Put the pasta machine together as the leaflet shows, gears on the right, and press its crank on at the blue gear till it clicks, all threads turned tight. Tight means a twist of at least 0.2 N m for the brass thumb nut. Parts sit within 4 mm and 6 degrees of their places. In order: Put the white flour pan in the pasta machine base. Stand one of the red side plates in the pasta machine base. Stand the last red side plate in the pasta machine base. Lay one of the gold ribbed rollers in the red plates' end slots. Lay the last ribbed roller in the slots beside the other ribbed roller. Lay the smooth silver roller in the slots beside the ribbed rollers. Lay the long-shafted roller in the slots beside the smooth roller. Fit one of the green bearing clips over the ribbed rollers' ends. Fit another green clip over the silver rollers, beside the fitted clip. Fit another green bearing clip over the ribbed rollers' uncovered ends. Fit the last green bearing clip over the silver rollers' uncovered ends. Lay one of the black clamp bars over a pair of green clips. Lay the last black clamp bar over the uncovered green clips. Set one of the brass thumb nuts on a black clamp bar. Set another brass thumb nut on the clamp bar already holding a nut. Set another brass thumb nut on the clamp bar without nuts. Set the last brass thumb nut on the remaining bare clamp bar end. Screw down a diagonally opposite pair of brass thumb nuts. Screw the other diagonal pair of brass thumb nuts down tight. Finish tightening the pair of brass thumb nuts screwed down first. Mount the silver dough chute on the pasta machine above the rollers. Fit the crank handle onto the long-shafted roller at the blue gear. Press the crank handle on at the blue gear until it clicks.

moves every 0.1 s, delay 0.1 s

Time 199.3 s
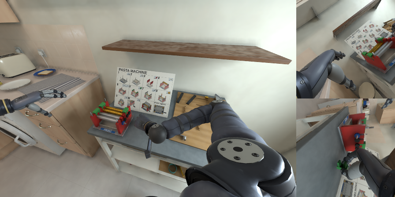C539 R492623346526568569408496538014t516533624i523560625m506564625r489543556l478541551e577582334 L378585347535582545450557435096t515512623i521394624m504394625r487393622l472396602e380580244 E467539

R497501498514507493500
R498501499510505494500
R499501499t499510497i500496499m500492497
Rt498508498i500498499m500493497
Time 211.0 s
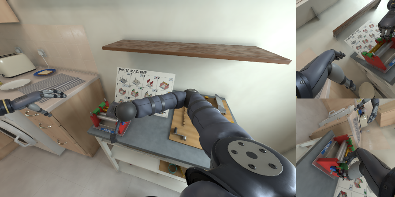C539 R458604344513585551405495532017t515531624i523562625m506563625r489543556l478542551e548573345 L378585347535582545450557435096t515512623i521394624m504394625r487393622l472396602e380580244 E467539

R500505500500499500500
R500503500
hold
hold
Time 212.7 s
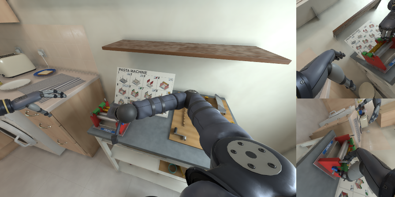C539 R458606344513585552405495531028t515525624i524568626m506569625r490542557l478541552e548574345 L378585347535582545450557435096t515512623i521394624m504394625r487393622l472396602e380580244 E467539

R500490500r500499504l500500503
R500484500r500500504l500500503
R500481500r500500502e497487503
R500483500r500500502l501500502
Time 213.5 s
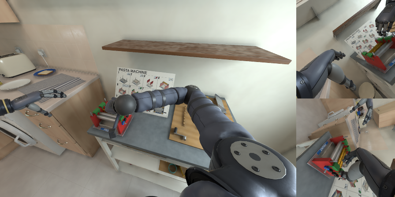C539 R458596344513585552405495531029t515525624i524569626m506568625r490541565l479540559e547568346 L378585347535582545450557435096t515512623i521394624m504394625r487393622l472396602e380580244 E467539

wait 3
Rt501499500i500502500
Rt500491502i498511502m499493496
Rt500478502i496524502m499479478
Rt500470499i496530498m500478462
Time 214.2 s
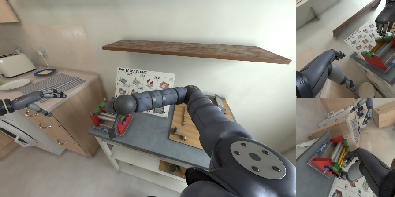C539 R458596344513585552405495531036t515519626i523577628m506563621r490540566l478539560e547568346 L378585347535582545450557435096t515512623i521394624m504394625r487393622l472396602e380580244 E467539

Rt500473497i496523496m499487463
Rm501497477
Ri496507497m501499489
Rm501499494
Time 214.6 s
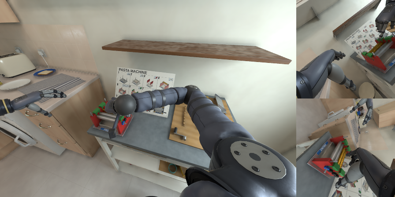C539 R458596344513585552405495531070t515489623i518603625m506545579r490540566l478539560e547568346 L378585347535582545450557435096t515512623i521394624m504394625r487393622l472396602e380580244 E467539

hold
hold
hold
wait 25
R507499502498501500500t501508501i500497500
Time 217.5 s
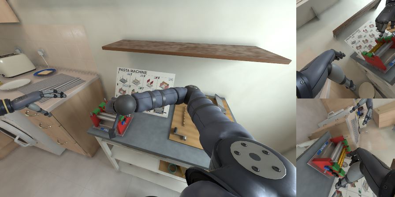C539 R458596344513585552405495531070t515488623i515602625m506543575r490540566l478539560e547568346 L378585347535582545450557435096t515512623i521394624m504394625r487393622l472396602e380580244 E467539

R515499504495501500500t501515501i500489500
R526499507492501500500t500515499
R536500510490501500500t500512493i500494497
R546500513488501501500t500512486i500491486
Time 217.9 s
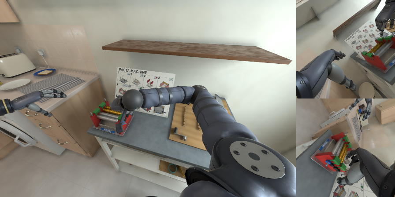C539 R467596346513589544406498533048t515504623i515590625m506543575r490540566l478539560e555568345 L378585347535582545450557435096t515512623i521394624m504394625r487393622l472396602e381580244 E467539

R554500515486501501500t501510485i501488483
R560500515487501501500t501511489i501490486
R561501514488501502500t501511495i501490494
R561502514489501502500t500502499i500498499
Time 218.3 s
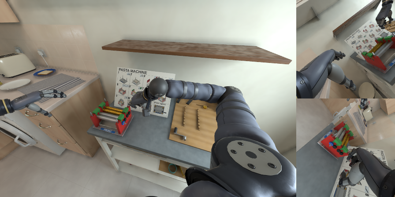C539 R494597352512596524406503534024t517521607i516574608m506543575r490540566l478539560e590561331 L378585347535582545450557435096t515512623i521394624m504394625r487393622l472396602e380580244 E467539

R561503514491501502500t500504499i501496499m500500498r500500498l501501498
R562504513492501502500t500501500i500497500m499500500r501500500l501500500
R562504513493501502500r500500501
R561505515494502501500i500500501m500500501r500500501l500500501
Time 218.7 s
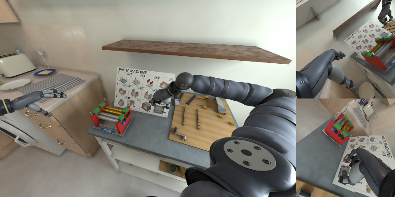C539 R517598357509599513406504535019t517523606i517570607m506543574r490540565l479539559e607553315 L378585347535582545450557435096t515512623i521394624m504394625r487393622l472396602e380580244 E467539

R559507517494503501500t500503499i500496499m501500499r500500499l500500499e519485465
R557509521495504500500t500501500i500499500m501500500r500501500l500501500e512493475
R555511526495505500500t500502499i500497499r500500499l500500499
R552514532495505500500t500499500i500501500r500500501l500500501
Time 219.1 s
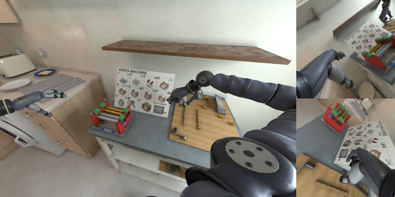C539 R543602365508600505408505539016t517525606i517568607m507543574r490540566l479539559e616546299 L378585347535582545450557435096t515512623i521394624m504394625r487393622l472396602e380580244 E467539

R548517537496506500500t500499500
R544520540496508500500i500502501
R541521542497509500500
R538523543499509501500
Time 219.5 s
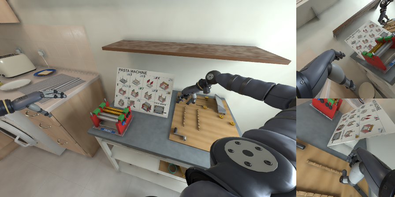C539 R566611383506600497414507550018t517524606i517570608m507543574r490540566l479539560e614548303 L378585347535582545450557435096t515512623i521394624m504394625r487393622l472396602e380580244 E467539

R535525544501509501500
R533526544502510502500
R531526542502510502500
R526523536502509502500
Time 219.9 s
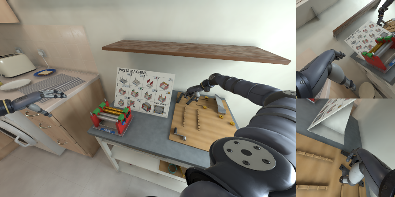C539 R580622402502600497421504562018t517524606i517570608m507543574r490540566l479539560e607554315 L378585347535582545450557435096t515512623i521394624m504394625r487393622l472396602e380580244 E467539

R520519530503507502500
R514514522503505501500
R508509514502503500500
R504504507
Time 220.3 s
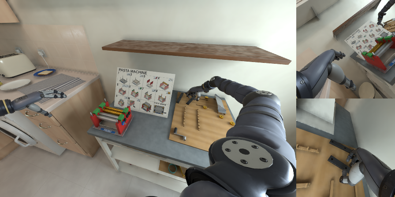C539 R587628411500600499426500568018t517524606i517570608m507543574r490540566l479539560e601559321 L378585347535582545450557435096t515512623i521394624m504394625r487393622l472396602e380580244 E467539

hold
hold
hold
hold
R499505500
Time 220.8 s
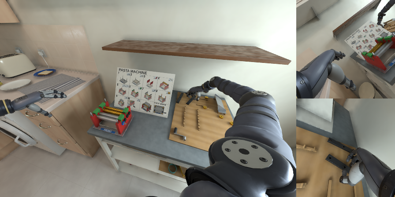C539 R588628413500600500427500568018t517524606i517570608m507543574r490540566l479539560e600561323 L378585347535582545450557435096t515512623i521394624m504394625r487393622l472396602e380580244 E467539

R499510500
R499512500
R500510500
R501506500500501500500
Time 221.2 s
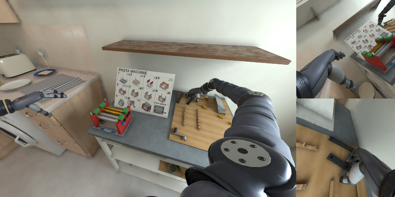C539 R587632413500600500427500568018t517524606i517570608m507543574r490540566l479539560e599562324 L378585347535582545450557435096t515512623i521394624m504394625r487393622l472396602e380580244 E467539

hold
hold
Rt501504500i500496500
Ri500495500
Rt500504500
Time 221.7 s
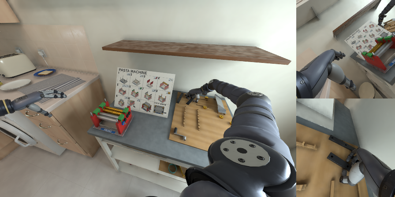C539 R587633413500600500427500569015t517526606i517567607m507543574r490540566l479539560e599563324 L378585347535582545450557435096t515512623i521394624m504394625r487393622l472396602e381580244 E467539

Ri500496500
Rt500502501i500496501
Rt500502500i500496501
Rt500500499i500499500r500500499l500500499
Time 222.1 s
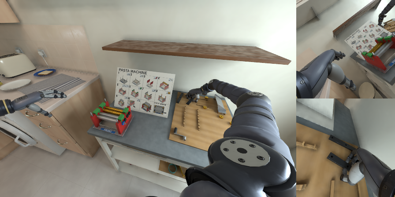C539 R588633413500600500427500569010t517529607i518563608m507543574r490540566l479539560e599563324 L378585347535582545450557435096t515512623i521394624m504394625r487393622l472396602e381580244 E467539

Rt500502498i500498498m500500497r500500497l500500497
Rl501500497
Rt501504499i501496499m500500497r500500497
Rm500500497r500500497l501501498
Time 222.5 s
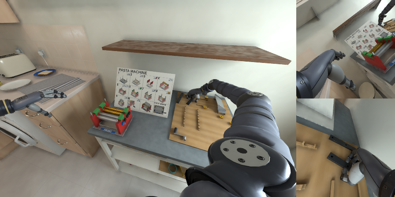C539 R587633413500600500427500569009t517530606i518563607m507543571r490540564l479539557e599563324 L378585347535582545450557435096t515512623i521394624m504394625r487393622l472396602e380580244 E467539

Rm500500497r500500497l500500498
Rm500500497r500500497l500500498
R500500500m500500497r500500497l500500498
R499494500
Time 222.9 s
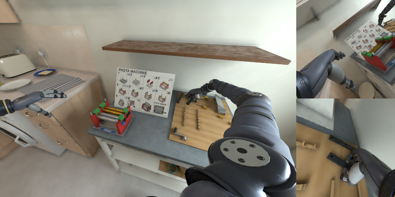C539 R588633413500600500427500569009t518530606i518563607m507544568r490540560l479540555e599563324 L378585347535582545450557435096t515512623i521394624m504394625r487393622l472396602e380580244 E467539

R499486499t500502499m500501498r500501498l500501498
R497476496501500500500
R493469491501499500500
R485464482503499500500m500500499r499502499l500501500
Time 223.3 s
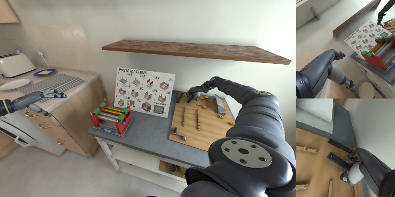C539 R586626411500600500427500568009t518530606i518563608m507544565r490541558l479541552e601560321 L378585347535582545450557435096t515512623i521394624m504394625r487393622l472396602e380580244 E467539

R477463472504498499500
R469463464504498499500
R463465460505497499500e522482463
R459468458505496499500e517486467
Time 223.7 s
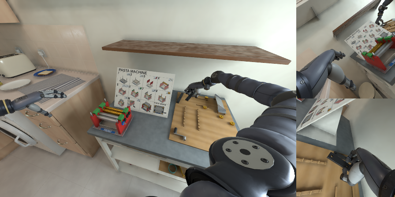C539 R573608397502600508425497566009t518530606i518563608m507544564r490543557l478541552e614548305 L378585347535582545450557435096t515512623i521394624m504394625r487393622l472396602e380580244 E467539

R457470458504496499500e513488471
R455472460503497498500
R453474461503496498500
R451476463502496498500
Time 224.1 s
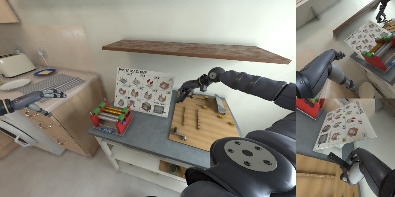C539 R557597382505599514422495562009t518530606i518563608m507544564r490543557l478541552e617544296 L378585347535582545450557435096t515512623i521394624m504394625r487393622l472396602e380580244 E467539

R449478465502496499500
R446481468501495499500
R444483471500495498500
R441486476500495499500
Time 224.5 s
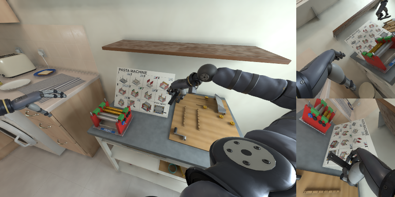C539 R534588367506598517418495556009t518530606i518563608m507544564r490543557l478541552e617543298 L378585347535582545450557435096t515512623i521394624m504394625r487393622l472396602e380580244 E467539

R439489481500495500500
R438492485499494500500
R437495488498494500500e451527556
R436498491498494500500e442523552
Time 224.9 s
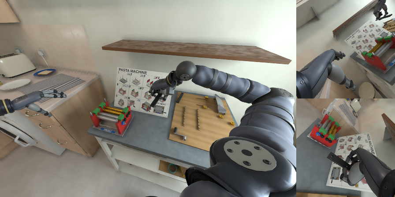C539 R508583359506598517413497550009t518530606i518563608m507544564r490543557l478541552e604554318 L378585347535582545450557435096t515512623i521394624m504394625r487393622l472396602e380580244 E467539

R435500493498494500500e440518545
R435502495497495501500
R435503498497495501500
R435506500498495501500
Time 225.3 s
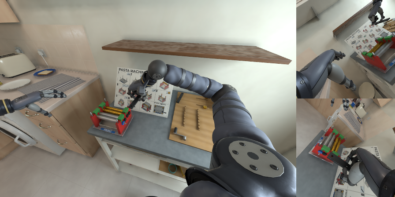C539 R479584356504599513410498543009t518530606i518563608m507544564r490543557l478541552e579562338 L378585347535582545450557435096t515512623i521394624m504394625r487393622l472396602e380580244 E467539

R436508502497495502500
R437511504497495502500
R437514506497495502500
R439518509496496502500
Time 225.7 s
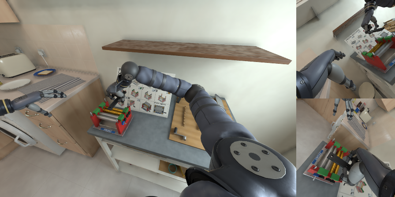C539 R448589358502600508406499535009t518530606i518563608m507544564r490543557l478541552e545568346 L378585347535582545450557435096t515512623i521394624m504394625r487393622l472396602e380580244 E467539

R443519510496496502500
R451518510496497501500
R460515509497498501500e464501494
R471511507498498502500e475499495
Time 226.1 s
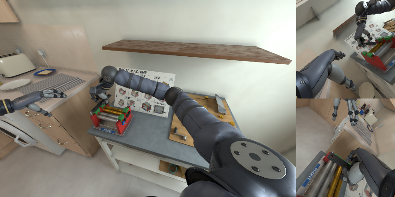C539 R428595361502600501405501531009t518530606i518563608m507544564r490543557l478541552e529570345 L378585347535582545450557435096t515512623i521394624m504394625r487393622l472396602e381580244 E467539

R482508505
R492504503
R498501501500500501500
hold
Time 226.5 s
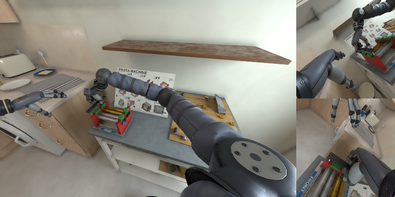C539 R420599362500600500404500529009t518530606i518563608m507544564r490543557l478541552e520570343 L378585347535582545450557435096t515512623i521394624m504394625r487393622l472396602e381580244 E467539

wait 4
R501500500
hold
hold
hold
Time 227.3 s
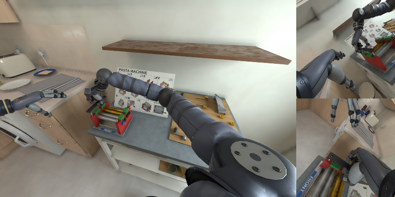C539 R421599363500600500404500529009t518530606i518563608m507544564r490543557l478541552e520570343 L378585347535582545450557435096t515512623i521394624m504394625r487393622l472396602e380580244 E467539

R501501501501500500500
R501503502502499500500
R501505501
R500506500
R500506500t499502499i501495497
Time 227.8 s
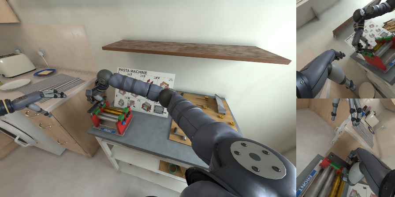C539 R421600363500600502404499529009t518530606i518563608m507544564r490543557l478541552e521570343 L378585347535582545450557435096t515512623i521394624m504394625r487393622l472396602e380580244 E467539

R500506499
hold
hold
hold
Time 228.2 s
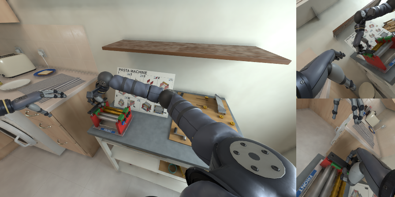C539 R421602363500600502404499529009t518530606i518563607m507544564r490543557l478541552e521572343 L378585347535582545450557435096t515512623i521394624m504394625r487393622l472396602e381580244 E467539

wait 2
R500501500501500500500
R500502500502500500500
R500503500502500499500
R500504500
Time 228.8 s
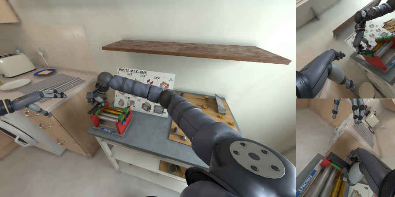C539 R421603363500600503404499529009t518530606i518563607m507544564r490543557l478541552e521572343 L378585347535582545450557435096t515512623i521394624m504394625r487393622l472396602e381580244 E467539

R499504500501501499500
R500504500
R501503499500500500500
hold
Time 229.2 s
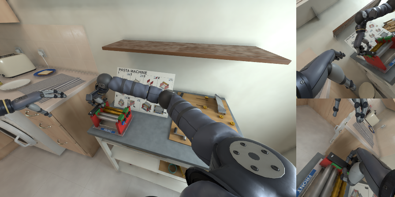C539 R421604363501600504404500529009t517530606i518563607m507544564r490543557l478541552e521572343 L378585347535582545450557435096t515512623i521394624m504394625r487393622l472396602e381580244 E467539

R501500501
R500500502
R499501501
R498501499
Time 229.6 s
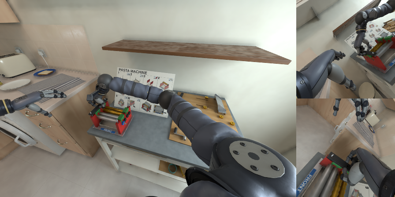C539 R421605364501600504404500529009t517530607i518563607m507544564r490543557l478541552e521573343 L378585347535582545450557435096t515512623i521394624m504394625r487393622l472396602e380580244 E467539

hold
R501500498
R501500499
R501500500
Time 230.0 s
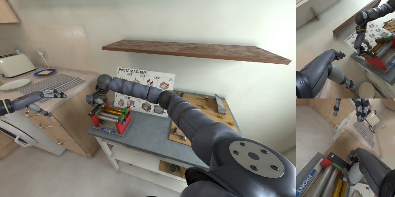C539 R421605363501600504404500529009t517530607i518563607m507544564r490543557l478541552e521573343 L378585347535582545450557435096t515512623i521394624m504394625r487393622l472396602e380580244 E467539

R501501501
R500502501
R500502500
hold
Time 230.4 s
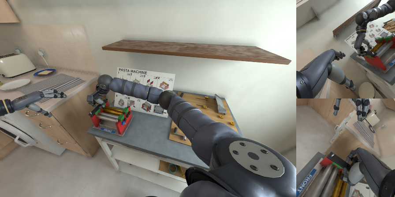C539 R421606363501600504404500529009t517530607i518563607m507544564r490543557l478541552e521573343 L378585347535582545450557435096t515512623i521394624m504394625r487393622l472396602e380580244 E467539

hold
R500500500
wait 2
Rt500501499i500498499
R500499500499500501500t501500500i500499500
Rt500498500i500501500
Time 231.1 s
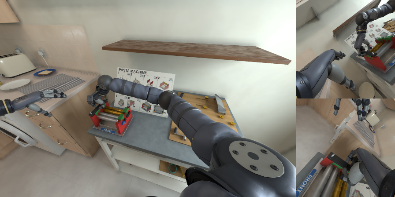C539 R421606363501600504404500529009t517530606i518563607m507544564r490543557l478541552e521573343 L378585347535582545450557435096t515512623i521394624m504394625r487393622l472396602e380580244 E467539

R500499500501500500500t499497501i500503500
Rt499495501i500504499
Rt500497500i500503500
Ri499502500m500499504r500500502l500500502
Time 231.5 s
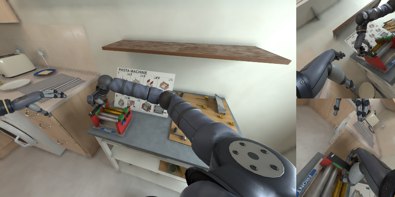C539 R421606363501600505404499529016t517525607i518567607m507544564r490543557l478541552e521573343 L378585347535582545450557435096t515512623i521394624m504394625r487393622l472396602e381580244 E467539

Rt500500499m500500506r501497504l501498505
Rm500500506r500498506
Rm499500505l500500503
R500499500m499500504r500501503l500500502
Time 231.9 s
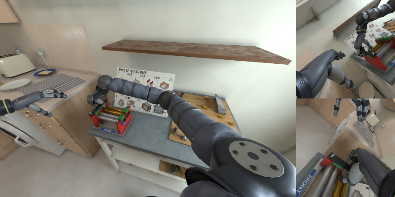C539 R421606363501600505404499529016t517525606i517568607m507544571r490540562l479540557e521573343 L378585347535582545450557435096t515512623i521394624m504394625r487393622l472396602e380580244 E467539

R500493500r500500502
R501487499t500499500i500501500m500500501r500500502
R506485498499499500500l500499501
R513486498499498501500r500500501
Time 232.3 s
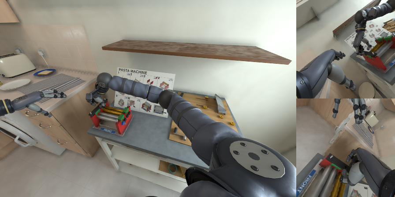C539 R421602363500600504404499529017t517525606i517569607m506544574r490540565l478540559e521572343 L378585347535582545450557435096t515512623i521394624m504394625r487393622l472396602e381580244 E467539

R525487498498497503500
R537490497496496504500
R550492496495495505500
R559492496495494506500e564506500
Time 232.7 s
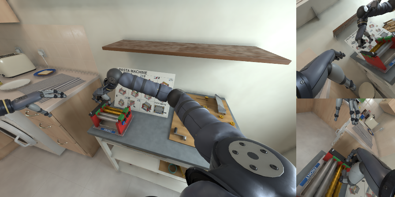C539 R433597362496600500403496524017t517524606i517569607m506544574r490540566l478539559e532572345 L378585347535582545450557435096t515512623i521394624m504394625r487393622l472396602e381580244 E467539

R564493495496494505500e568503495
R565495494496495505500e568500489
R565496495497495504500
R566497495498496503500
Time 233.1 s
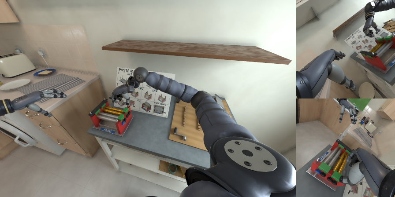C539 R460594359487599495402488517017t517524606i517569607m506544574r490540566l478539559e560574343 L378585347535582545450557435096t515512623i521394624m504394625r487393622l472396602e380580244 E467539

R566498495498497503500
R565499496499497502500
R565499497
R565500499500499500500
